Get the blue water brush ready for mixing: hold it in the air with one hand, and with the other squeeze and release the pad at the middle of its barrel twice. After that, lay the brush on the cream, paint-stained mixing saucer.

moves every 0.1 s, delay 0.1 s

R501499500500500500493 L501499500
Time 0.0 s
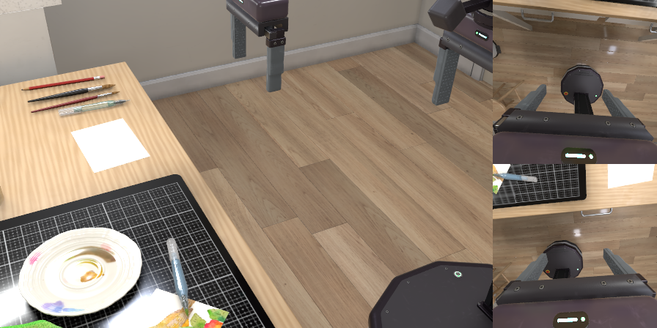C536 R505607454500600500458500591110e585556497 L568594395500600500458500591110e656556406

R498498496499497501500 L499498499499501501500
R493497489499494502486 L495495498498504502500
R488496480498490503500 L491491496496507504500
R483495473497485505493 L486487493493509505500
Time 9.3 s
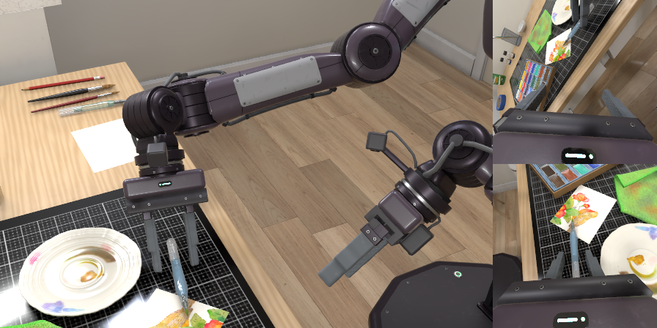C536 R477652395515578439403500476040e549604463 L529640380431567474535563570110e643616348

hold
hold
hold
hold
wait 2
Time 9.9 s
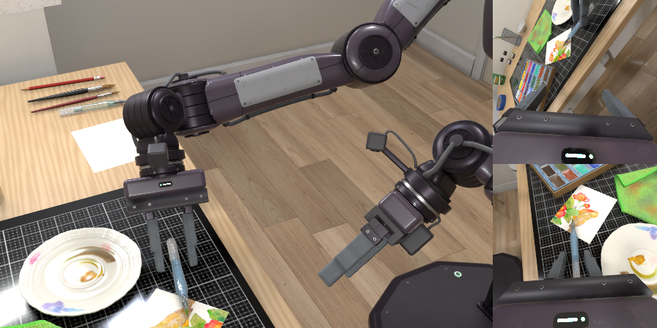C536 R477652395515578439403500476020e549604463 L529640380431567474535563570110e642616348

hold
hold
hold
hold
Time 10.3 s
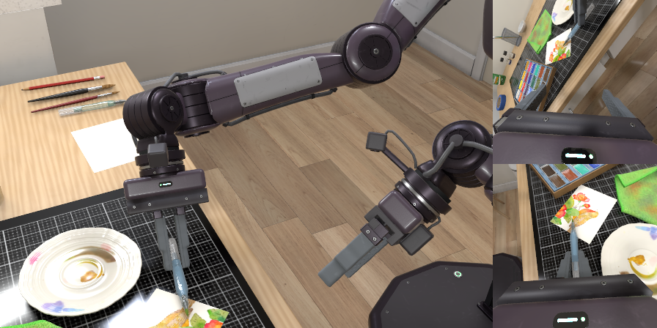C536 R477652395515578439403500476012e549604463 L529640380431567474535563570110e642616348

hold
hold
R501498501
R501498500
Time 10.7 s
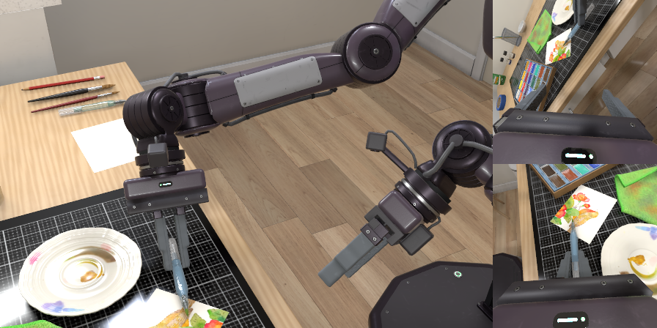C536 R477652395515578439403500476012e549604463 L529640380431567474535563570110e643616348

hold
hold
hold
R501495502 L501492501498503501488
R501490502 L500484501496507502475
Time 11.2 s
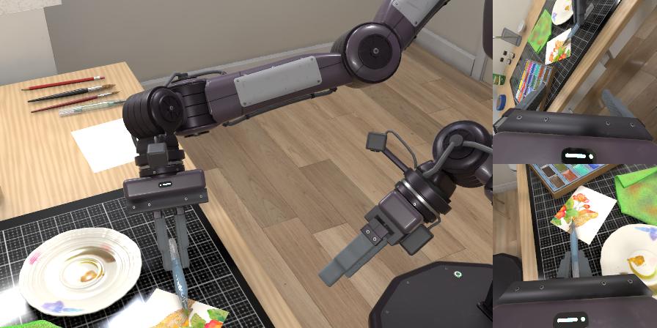C536 R477652395515578439403500476012e549604463 L529640380431567475535563569110e643616348

R502482500499499499500 L498476501494511504500
R503476499498499497500 L495471502492514506463
R504472499497499494500 L492471500491515506500
R505470498496498491500 L488473499491516506469
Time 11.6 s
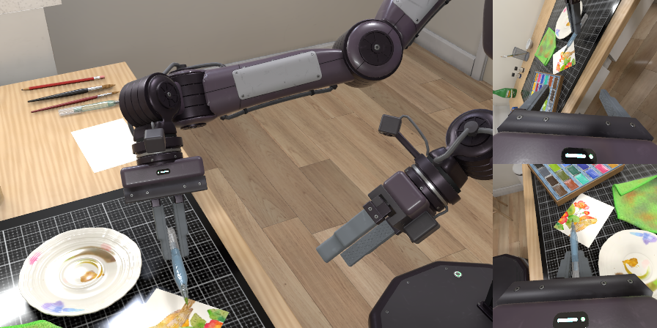C536 R478644395518576438403502475012e549600460 L528629380422560481542572555085e644612344

R506471496495497490500 L485476499491516506500
R506472495495497490500 L483480498491516506485
R507473494495497490500 L480484497492516506500
R508473493495498490500 L478487496492516507488
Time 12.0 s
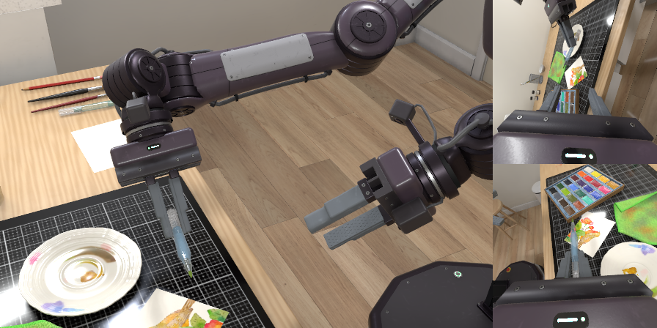C536 R480633393530569434405513471012e545594459 L522621379415552492546581537048e644607340

R510476492496498491500e489484505 L477489496491516507500
R510478491496498492500e487485508 L477491497491515506500
R507483493497498495500e489488508 L476493497491515506500
R505489497498499497500e492492507 L475495498491516506500
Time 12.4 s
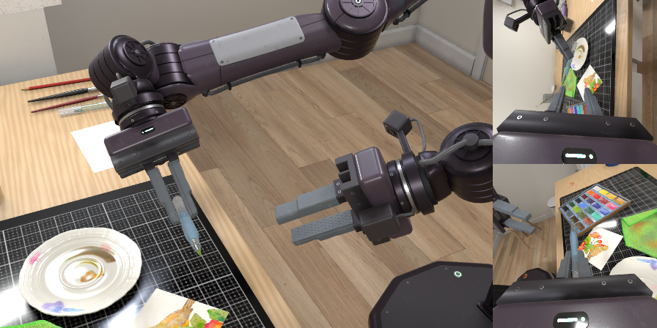C536 R483622388542559431409525466012e540586460 L510616377410543508544589512036e640603338

R504494500499500498500 L474496500492516506500
R503497501 L473498502492515506500
L478501504493512505500
L485503506495508504500
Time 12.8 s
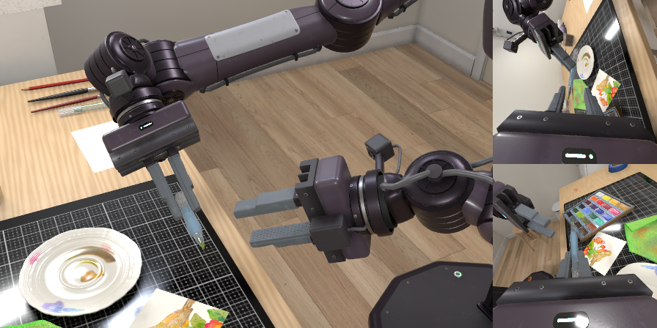C536 R484620387544558431410527466012e540585460 L498615376410537524536593491036e631603339

L493501504498504502500
hold
L501499501
hold
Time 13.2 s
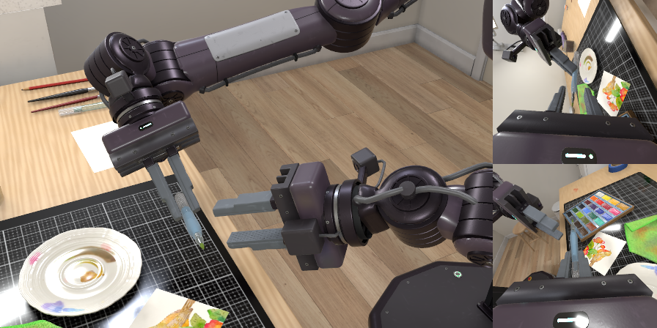C536 R484620387544558431410527465012e540585460 L495615377411536528533593486036e630603339

hold
hold
hold
R503499503
hold
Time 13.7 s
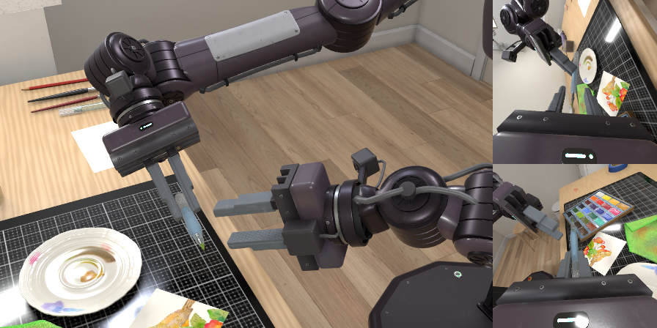C536 R484620387544558431410527466012e540585460 L495616377411536528533593486036e630603339

hold
hold
R502498502 L494501503499500500491
L487503505
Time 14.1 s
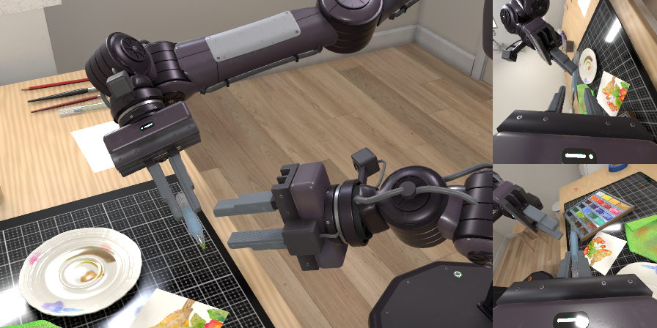C536 R484621387544558431410527466012e540585460 L494616378411536528533593486036e629603340

L482506506500500500500
L480507507
L483506507
L488503505
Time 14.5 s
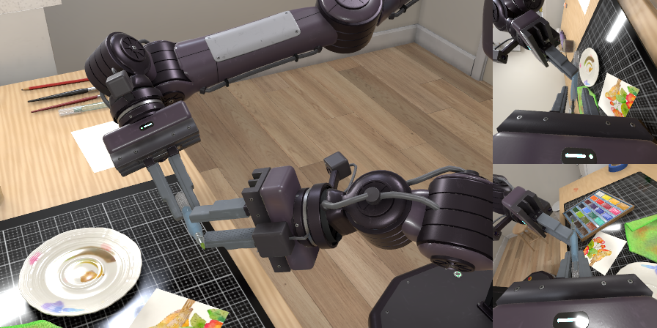C536 R484621387544558431410527466012e540585460 L486619380411536528533593486027e621605343

L495501502
hold
L501499501
hold
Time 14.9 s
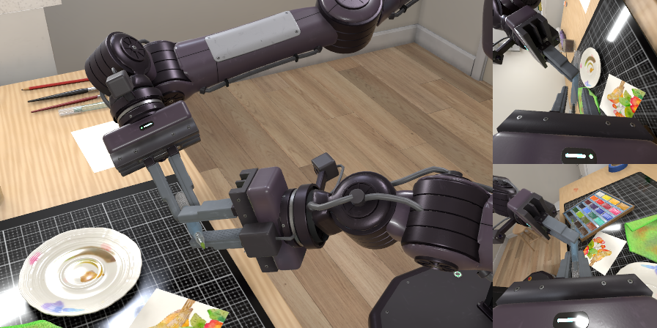C536 R484620387544558431410527466012e540585460 L484620380411536528533593486027e620605344

L501499501500500500473
hold
hold
hold
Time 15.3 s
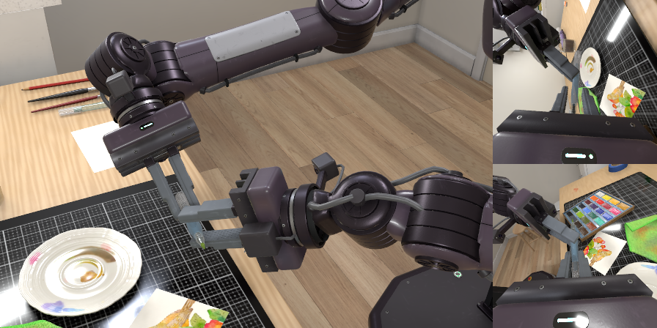C536 R484621387544558431410527465012e540585460 L484619380411536528533593486027e620605344

hold
hold
hold
hold
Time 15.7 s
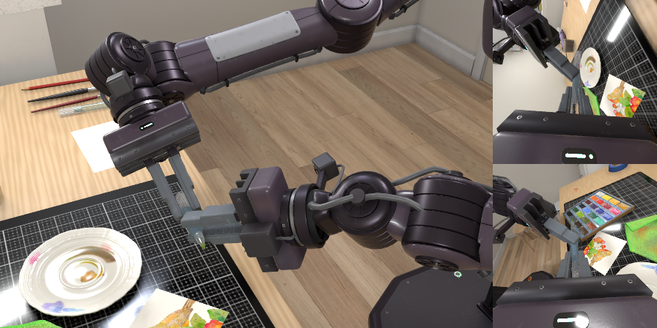C536 R484621387544558431410527465012e540585460 L484619380411536528533593486012e620605344

hold
hold
hold
hold
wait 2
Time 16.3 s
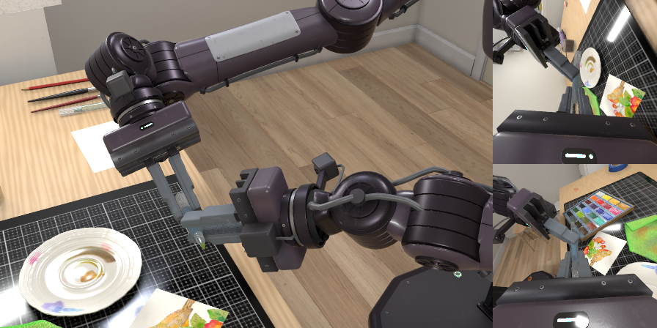C536 R484621387544558431410527466012e540585460 L484619380411536528533593486012e620605344

hold
L501499500
hold
hold
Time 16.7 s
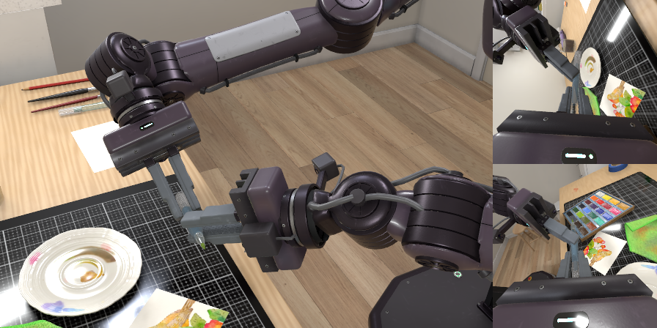C536 R484621387544558431410527466012e540585460 L484619380411536528533593486012e620605344

L501500500500500500513
hold
hold
L501499501
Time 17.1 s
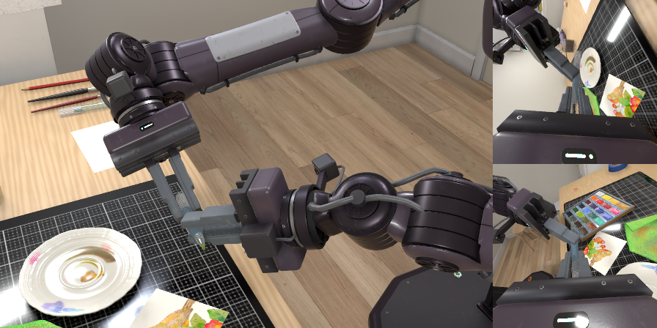C536 R484621387543558431410527466012e540585460 L484620380411536528533593486012e620605344

hold
hold
hold
hold
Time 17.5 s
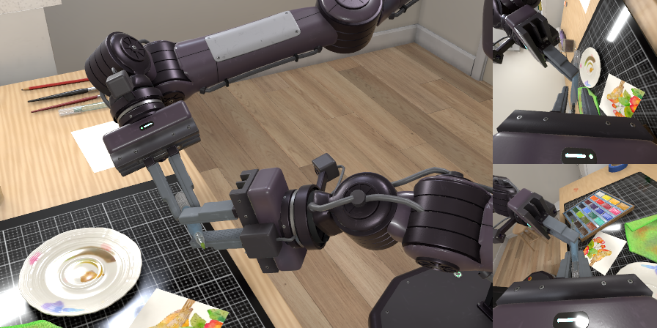C536 R484621387544558431410527466012e540585460 L484620380411536528533593486025e620605344

hold
L501499501500500500475
hold
hold
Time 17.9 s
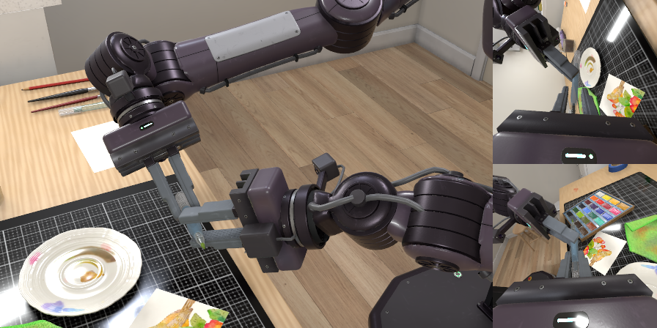C536 R484621387544558431410527466012e540585460 L484620380411536528533593486025e620605344

hold
hold
hold
hold
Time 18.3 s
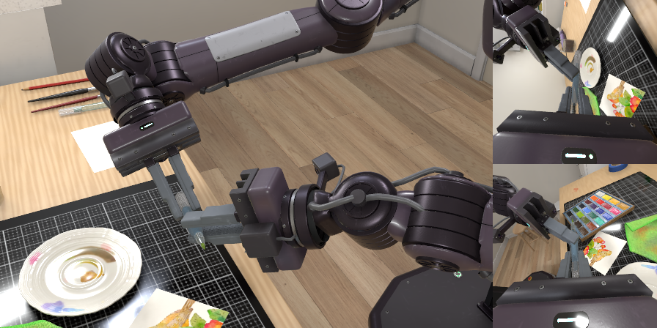C536 R484621387544558431410527466012e540585460 L484619380411536528533593486012e620605344

hold
hold
hold
hold
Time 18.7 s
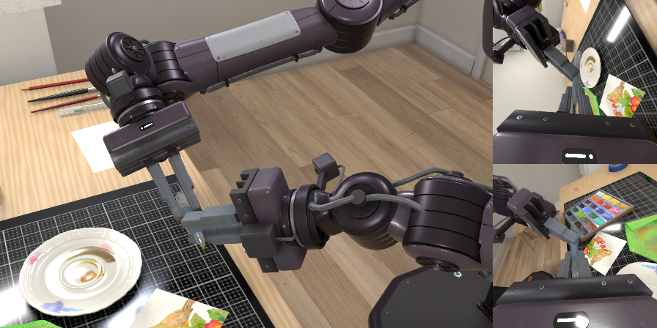C536 R484621387544558431410527466012e540585460 L484619380411536528533593486012e620605344

hold
L500499501499500500513
hold
L501500501
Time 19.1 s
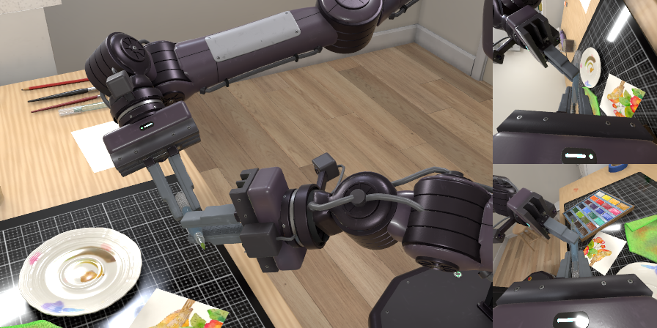C536 R484621387544557431410527465012e540585460 L484619380411536528533593486012e620605344

L501500501500500500500
hold
hold
hold
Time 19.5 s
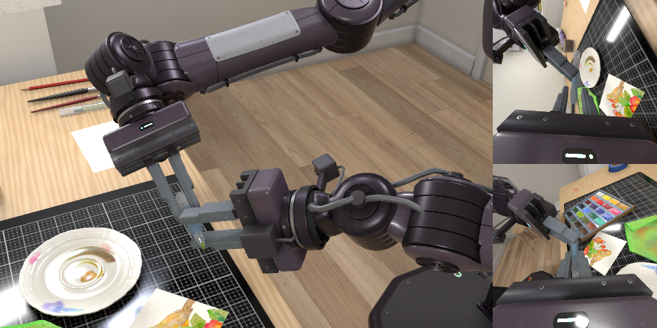C536 R484621387544558431410527466012e540585460 L484620380411536528533593486025e620605344

hold
hold
L507496499500500500515
L514493497
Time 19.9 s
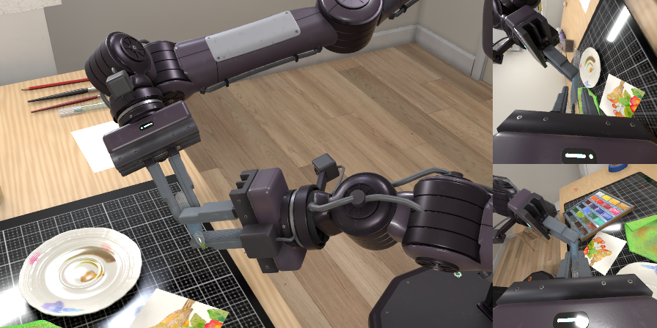C536 R484621387544557431410527466012e540585460 L485619380411536528533593486025e621605343

L524490493
R502498502 L531487491
R497500503501503501500 L534485490
R490502505502506502500e495501507 L533486491
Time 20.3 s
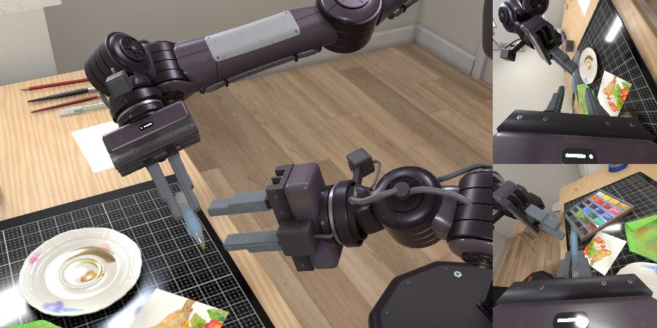C536 R483621387542558430409526467012e540585460 L497614376411536528533593486040e632602338

R483505506503510503500e494502509 L525489493
R477507508505514504500e497505507 L516493496
R475508509506516505500 L508496499
R476507508506516505500
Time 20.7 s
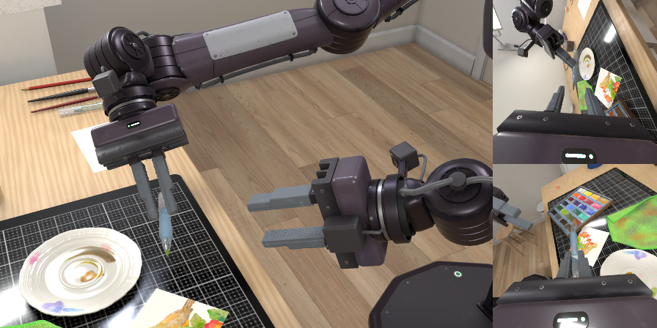C536 R473624390525565429404523487012e540588462 L505611374411536528533593486040e640599335

R477506507505516505500 L501499501
R477507508505516504500
R478508508505515504500
R478508509506515505500
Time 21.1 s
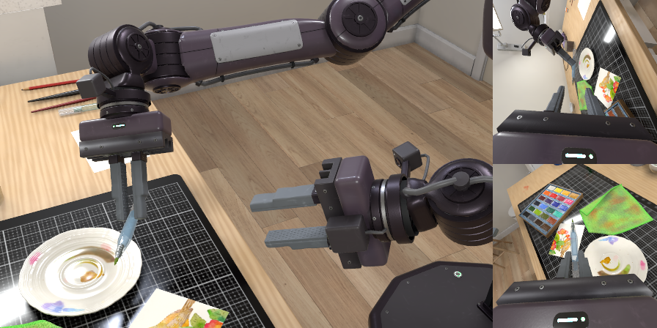C536 R462628393504572431402517512012e542593463 L505611373411536528533593486040e640599335

R478510508506516505500
R479511508505516505500
R480514509505516505500
R481517509506516505500
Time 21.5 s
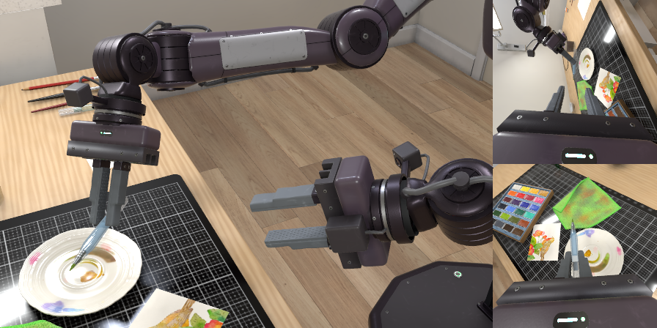C536 R453633396483577439407508536012e544599465 L505611373411536528533593486040e640599335

R485523507506514504500
R488526506505512504500
R493524504502508503500
R498520503
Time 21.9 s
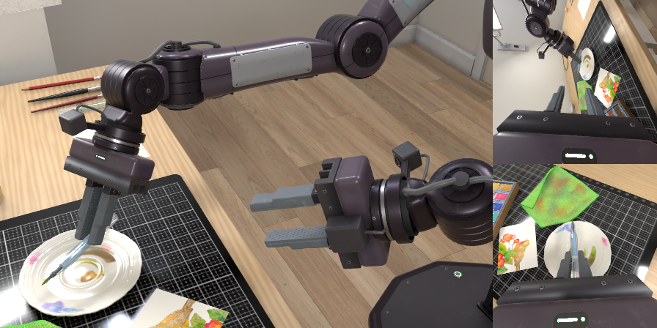C536 R447643397469580449414500551012e544601467 L505611374411536528533593486040e640599335

R501511502500500500500
hold
hold
hold
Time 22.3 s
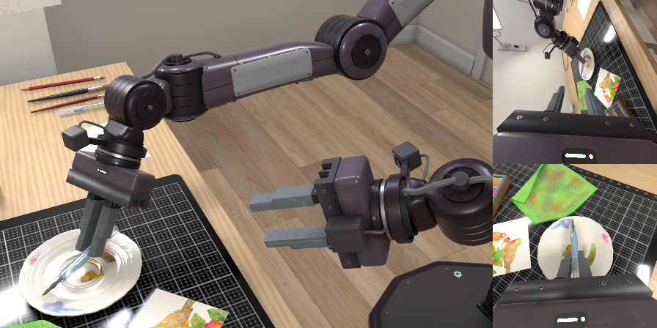C536 R447647398469580449415500552012e544602468 L505611374411536528533593486040e640599335

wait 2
R501499501
hold
R501498501
hold
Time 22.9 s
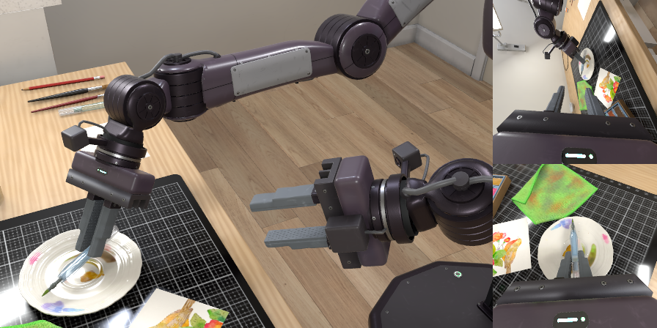C536 R447647398469580449415500552012e544602468 L505611374411536528533593486040e640599335

R501499501
hold
R501501502
R501505502
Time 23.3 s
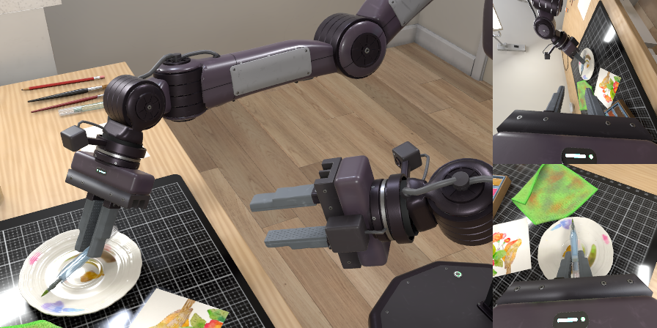C536 R446647397469580449415500552012e544601468 L505611374411536528533593486040e640599335

R501508502
R501506502
hold
R502500501
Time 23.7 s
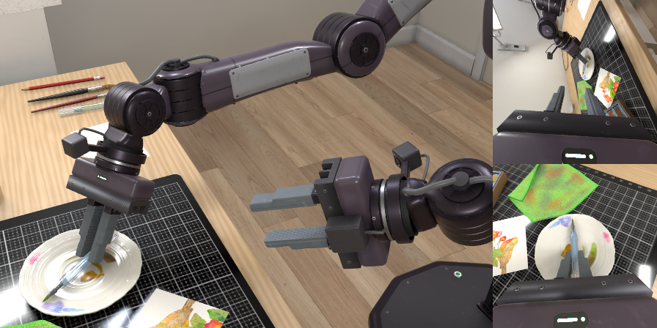C536 R446650398469580449415500552012e543601468 L505611374411536528533593486040e640599335

hold
hold
R502500501500500500524
hold
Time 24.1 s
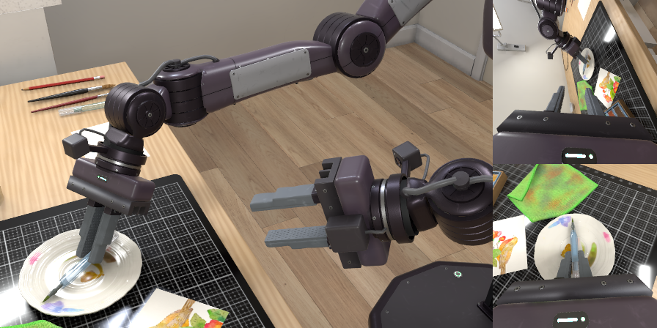C536 R446650398468580449415500552012e544601468 L505611374411536528533593486040e640599335

hold
hold
hold
hold
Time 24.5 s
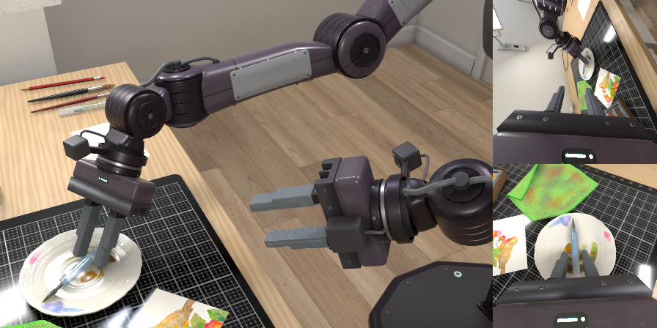C536 R446651397469580449415500552036e544602468 L505611373411536528533593486040e640599335

R501494502500500500514
R501487502
R501477502
R501466501
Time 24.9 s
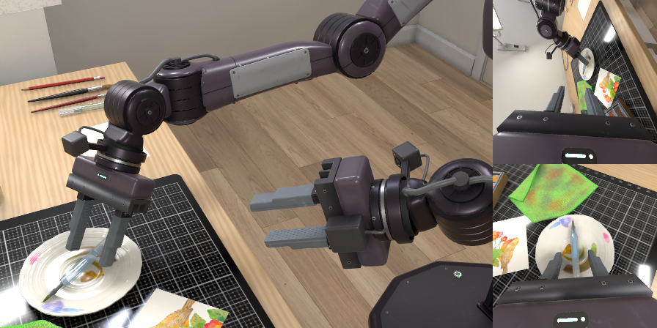C536 R446647398469580449415500552050e544601468 L505611374411536528533593486040e640599335

R501458501
R501456501
R501462502
R501472501
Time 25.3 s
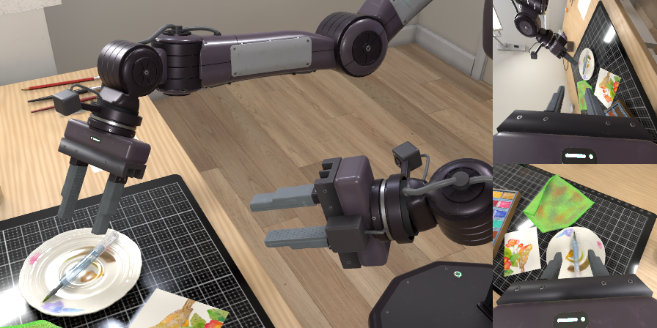C536 R446629398468580449415499552050e543599466 L505611374411536528533593486040e640599335

R501485501
R501493501
hold
hold
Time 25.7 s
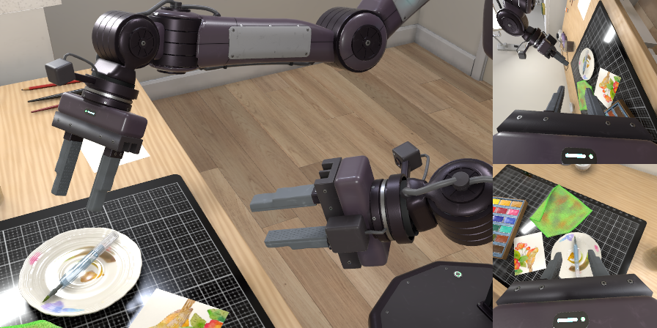C536 R446624397469580449415500552050e543598465 L505611374411536528533593486040e640599335

hold
hold
R501500502
hold
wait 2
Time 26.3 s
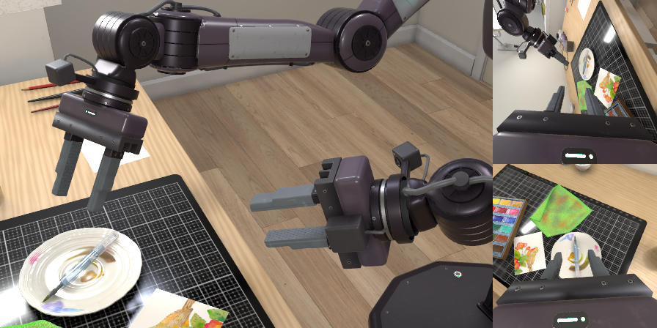C536 R446624398469580449415500552050e543598465 L505611374411536528533593486040e640599335

hold
hold
hold
hold
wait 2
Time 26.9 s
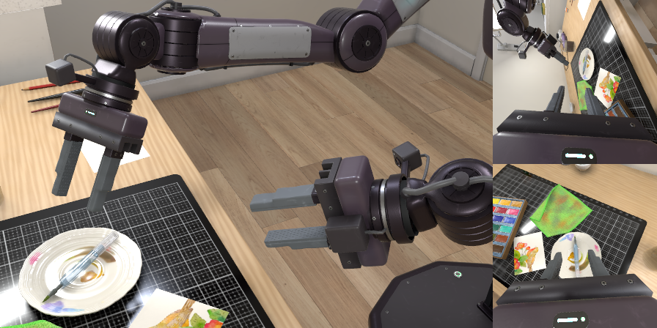C536 R446624398469580449415500552050e543598465 L505611374411536528533593486040e640599335

hold
hold
hold
hold
